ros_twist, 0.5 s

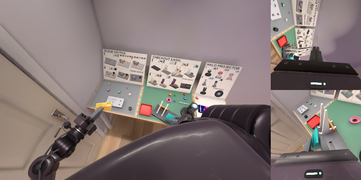R 240 -392 105, 71 42 -57, 30 -90 -30, 29. L 406 13 343, 50 -86 -9, 17 0 98, 0. Base. Head -28 54. Camera 115 -35 843, 52 -27 -81, -46 -89 0

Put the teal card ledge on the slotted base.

right_twist: {linear: {x: 0.010, y: -0.099, z: -0.088}, angular: {x: -0.43, y: -0.39, z: 0.27}}
right_gripper: {position: 0.001}
left_twist: {linear: {x: 0.000, y: -0.001, z: 0.000}, angular: {x: 0.00, y: 0.00, z: 0.00}}
left_gripper: {position: 0.000}
cmd_vel: {linear: {x: 0.000, y: 0.000}, angular: {z: 0.000}}
head: {pan: 0.00, tilt: 0.00}
